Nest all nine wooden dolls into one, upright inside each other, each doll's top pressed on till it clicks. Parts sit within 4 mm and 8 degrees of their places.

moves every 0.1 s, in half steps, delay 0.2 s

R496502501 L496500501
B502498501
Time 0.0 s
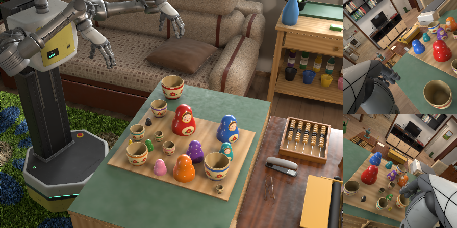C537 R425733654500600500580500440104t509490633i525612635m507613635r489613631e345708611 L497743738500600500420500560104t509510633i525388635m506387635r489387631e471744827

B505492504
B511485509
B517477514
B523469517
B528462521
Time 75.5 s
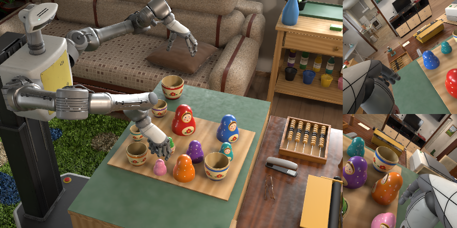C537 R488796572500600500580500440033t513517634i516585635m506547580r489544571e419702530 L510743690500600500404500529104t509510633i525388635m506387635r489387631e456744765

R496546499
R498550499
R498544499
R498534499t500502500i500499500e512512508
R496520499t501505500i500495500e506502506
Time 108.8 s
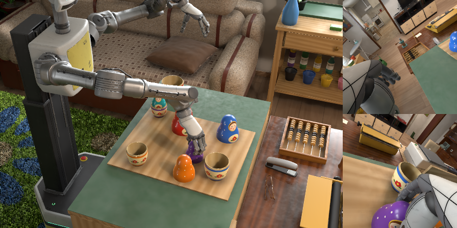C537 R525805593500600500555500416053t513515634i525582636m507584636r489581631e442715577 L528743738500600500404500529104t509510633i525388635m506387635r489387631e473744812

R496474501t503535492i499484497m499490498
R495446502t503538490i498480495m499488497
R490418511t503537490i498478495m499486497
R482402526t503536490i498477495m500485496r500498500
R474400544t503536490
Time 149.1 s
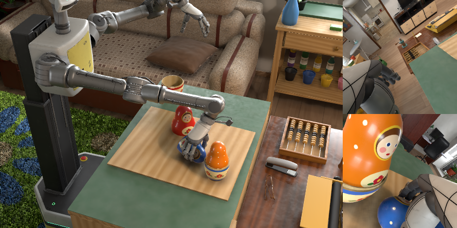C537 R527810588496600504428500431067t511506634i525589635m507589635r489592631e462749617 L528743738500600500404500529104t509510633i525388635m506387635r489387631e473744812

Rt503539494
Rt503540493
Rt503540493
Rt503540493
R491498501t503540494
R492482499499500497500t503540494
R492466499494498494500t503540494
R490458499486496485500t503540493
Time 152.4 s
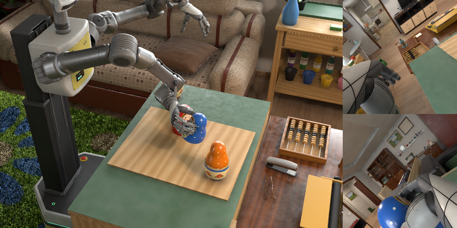C537 R526767588588511454455494411066t511506634i525588635m507588636r489591631e453698610 L528743738500600500404500529104t509510633i525388635m506387635r489387631e473744812

R505468487483496477500t503540493
R511462481488496485500t503539494i498480497
R527456461494498492500t502539494
R542456441t502539494
R557472425t502539494
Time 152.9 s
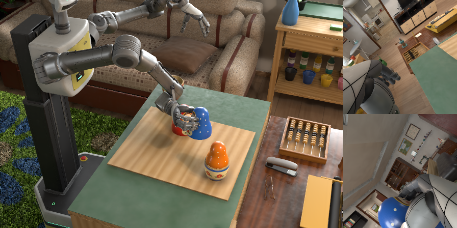C537 R528758585590484460458488410065t511506634i525587636m507588636r489592631e455701613 L528743738500600500404500529104t509510633i525388635m506387635r489387631e473744812

R560490422t502539494
R550504433t502539494e504534470
R534508453t502539494e500530466
R514506473t502539494e499520474
Rt502539494
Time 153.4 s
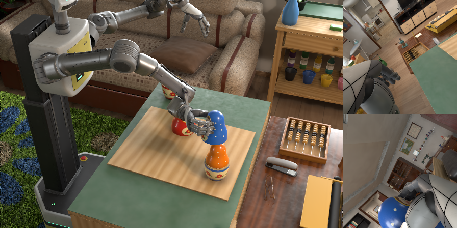C537 R542752569590482460458488410065t511506634i525587636m507588636r489592631e454703606 L528743738500600500404500529104t509510633i525388635m506387635r489387631e473744812

Rt502539494
Rt502539493
Rt502539493
Rt502539494
R499502497t502539494
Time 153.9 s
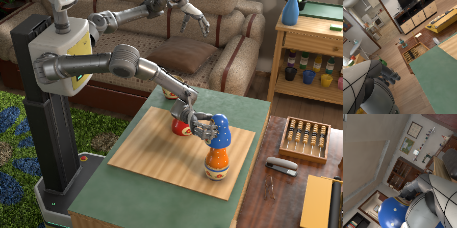C537 R544752566590483460458488410065t511506634i525587636m507588636r489592631e454706603 L528743738500600500404500529104t509510633i525388635m506387635r489387631e473744812

R501502496t502539494
Rt502539494
Rt502539494
Rt502539494
Rt502539494
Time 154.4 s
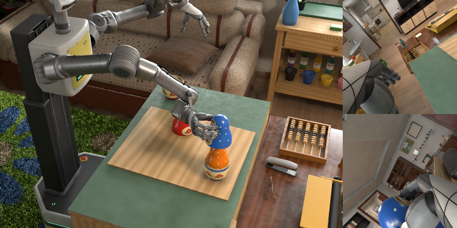C537 R544752565590483460458488410065t511506634i525587636m507588636r489592631e454706603 L528743738500600500404500529104t509510633i525388635m506387635r489387631e473744812

R498504499t502539494
R498520499503500497500t502539494
R498538499507500498500t502539494
R498552499t502539494
R498558499503500499500t502539494
R496562499t502539494
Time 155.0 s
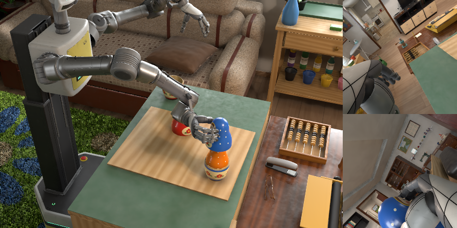C537 R545757565590483459458491410065t511506634i525587636m507588636r489592631e455709603 L528743738500600500404500529104t509510633i525388635m506387635r489387631e473744812

R496560499t502539494
R496556499t502539494
R496550499t502539494
R496540499t502539494
R498528499t502539494
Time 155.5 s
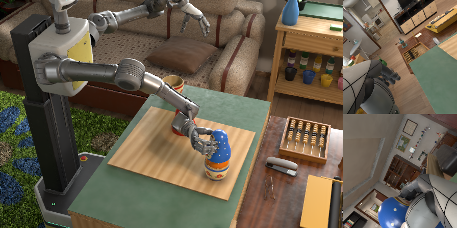C537 R545772565590483459458492410065t511506634i525587636m507588636r489592631e458721604 L528743738500600500404500529104t509510633i525388635m506387635r489387631e473744812

R498516499t502539494
Rt502539494
R496500499t502539494
Rt502539494
Rt501539494
Rt501539494
Rt501539494
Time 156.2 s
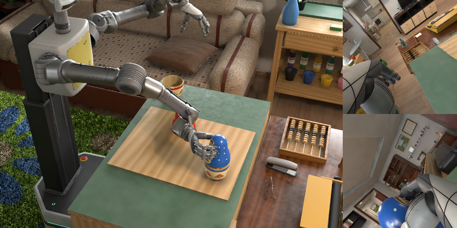C537 R545777565590483459458492410065t511506634i525587636m507588636r489592631e459726604 L528743738500600500404500529104t509510633i525388635m506387635r489387631e473744812

R496498499t501539494
Rt501539494
Rt501539494
R498502499t501539494
Rt501539494
R498504499t501539494
R497508497t501539494
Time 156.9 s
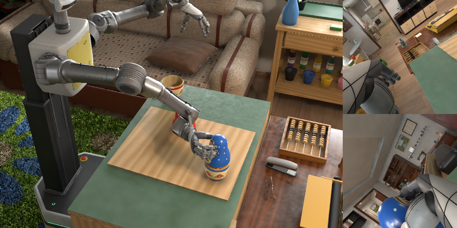C537 R545777565590483459458492410065t511506634i525587636m507588636r489592631e459726604 L528743738500600500404500529104t509510633i525388635m506387635r489387631e473744812

R497514497t501539494
R496516499t501539494
R496516499t501539494
R498514499t501537495i499481497m499488498
R498510499t500518499i499491499m500494499r500497500
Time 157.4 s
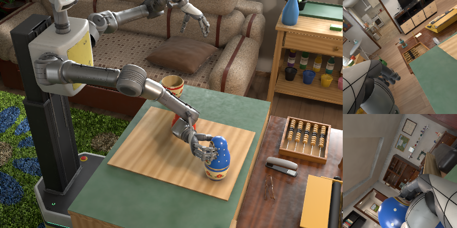C537 R545780565590483459458492410065t511506634i525587636m507588636r489592631e459728604 L528743738500600500404500529104t509510633i525388635m506387635r489387631e473744812

Rt500499500i499500500m501500500r500501500
Ri500501500m500501500
Rm500501500r500501500
Rt500501500i500501500m500501500r500501500
Rt500499500i500501500m500501500r500502500
Rt499496500i500506500m500506500r500506500
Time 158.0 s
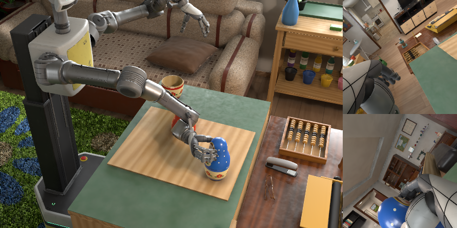C537 R545781565590483459458492410070t511504634i525589636m507590636r489593632e460730604 L528743738500600500404500529104t509510633i525388635m506387635r489387631e473744812

Rt499493500i500512500m500511500r500508500
Rt499493500i500512500m500512500r500510500
Rt499493500i500511500m500511500r500510500
Rt499494500i500508500m500509500r500509500
Ri500505500r500505500
Rt500500501
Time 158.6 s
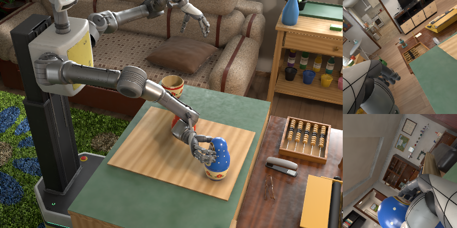C537 R545781565590483459458492410093t509495634i525604636m507604636r489606632e460730604 L528743738500600500404500529104t509510633i525388635m506387635r489387631e473744812

hold
R489490502
R478474509
R475464510498498506500
R481466506497494514500
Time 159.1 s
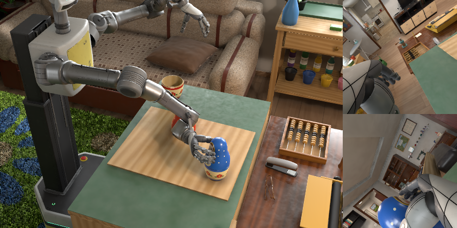C537 R544781566590483459458492410101t509492634i525609636m507610636r489611632e459729604 L528743738500600500404500529104t509510633i525388635m506387635r489387631e473744812

R489472500498490523500
R492476497498488529500
R494478498497486533500
R496478499495486532500
R497480497497484533500e468444471
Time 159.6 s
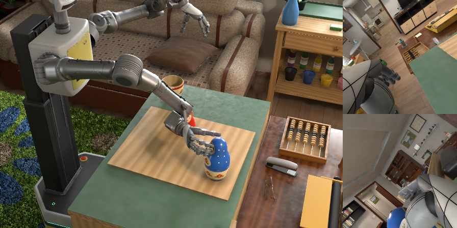C537 R541773567594496466465484408101t509492634i525609636m507610636r489611632e456714601 L528743738500600500404500529104t509510633i525388635m506387635r489387631e473744812

R497480497496484535500e461450456
R499482496496486535500e457456453
R499482496496486535500e459460455
R501484496497484533500e458464457
R501484498497484533500e457468459
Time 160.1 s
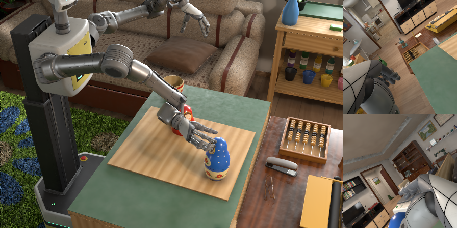C537 R541769568594524478484473405101t509492634i525609636m507610636r489611632e447700594 L528743738500600500404500529104t509510633i525388635m506387635r489387631e473744812

R503486497496484535500e458474462
R503486497496484535500e462478465
R504486495496484535500e464480470
R504488495496484535500e469484474
R504488495497484533500e474490478
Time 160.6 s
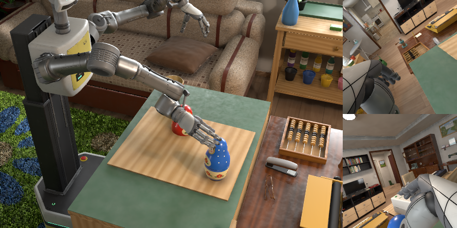C537 R542766568585551489507468405101t509492634i525609636m507610636r489611632e437692583 L528743738500600500404500529104t509510633i525388635m506387635r489387631e473744812

R503490497497484533500e478494479
R505490498494484534500e483498483
R506492496494484534500m499501500r500501500e488504485
R507494498496484535500t500502500r500499500e496506492
R508494496496484535500t500507502i500497501m500499500r500497500
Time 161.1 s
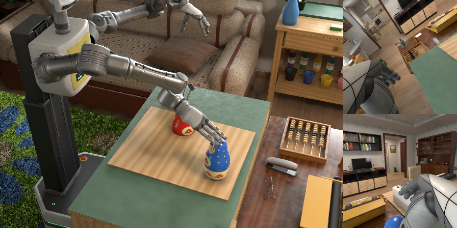C537 R543764567567574497529470409101t509492634i525609636m507610636r489611632e430690578 L528743738500600500404500529104t509510633i525388635m506387635r489387631e473744812

R508494496497484533500t500502500i500498500m500497500r500498500
R507496498497484533500t500505501i500498501m500499500r500497500
R507496498496484535500t500513501i499493501m500497500
R507496498494484534500t500499499i500500499
R509500499494484534500t500497498i500500498m500496499r500497500
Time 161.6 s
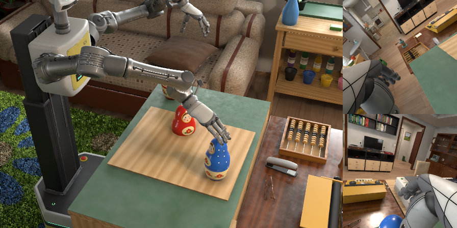C537 R545763567542591501549479415094t510497635i525607636m506608636r489608632e430691577 L528743738500600500404500529104t509510633i525388635m506387635r489387631e473744812

R509500499497484533500t499494499i500502499m500501500
R507500498497484533500t500509501i500496501m500497500r500497500
R507500498496484535500t500501500i500498500m500498500r500500499
R504500501497488526500t500504500i500497500m500498500r500499500
R499502502498494512500t500517500i500490501m500495500
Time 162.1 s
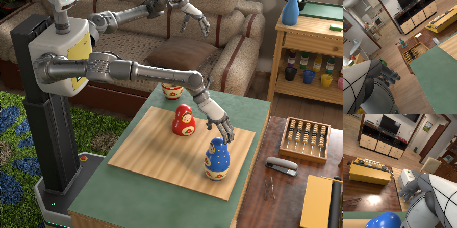C537 R547762566512599501564494423089t510500635i525604636m506606636r489604632e437699579 L528743738500600500404500529104t509510633i525388635m506387635r489387631e473744812

Rt500498499i500500499m500499500
Rt499502500i500498500m500497500
Rt498489499i500506499m500501500
Ri500503500
R498502499
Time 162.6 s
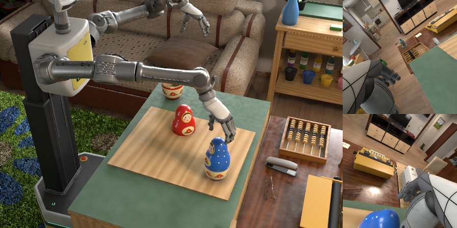C537 R547762566500600500569500427078t511506635i525599636m506601635r489603632e442702583 L527743738500600500404500529104t509510633i525388635m506387635r489387631e473744812

hold
R496502501
hold
hold
R496504499
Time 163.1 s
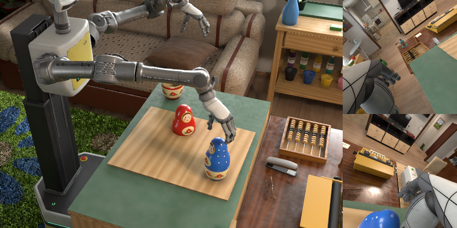C537 R547762566500600500569500427085t510500634i525602636m506602635r489603632e442703583 L528743738500600500404500529104t509510633i525388635m506387635r489387631e473744812

R496518499
R496536499
R496552499
R496562499
R496560499
